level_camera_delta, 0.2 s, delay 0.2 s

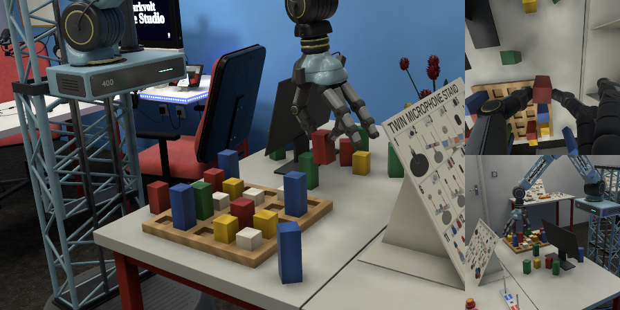R 175 330 1128, 6 100 0, 69 -5 -72, 29, tips 0 -28 175, 30 108 170, 0 25 177, -30 108 169. Camera 1302, -2 31 95, 100 7 0

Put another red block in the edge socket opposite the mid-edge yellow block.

R438471431500492495485t500521492i500492505m500469486r500489506
